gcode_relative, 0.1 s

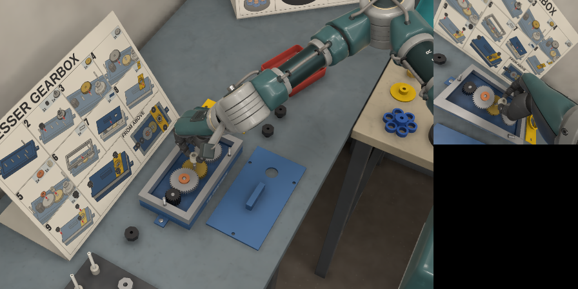R 568 -110 76, 0 0 -100, 100 0 0, 5, tips 16 32 124, 16 60 126, 7 44 65, -10 42 58, -21 41 53. Base. Camera 171 486 1043, 30 -53 -79, -87 -50 0

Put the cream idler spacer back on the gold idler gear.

G91 G1 X0.3 Y0.0 Z-1.3 A0.0 B0.0 C0.0 S0.0
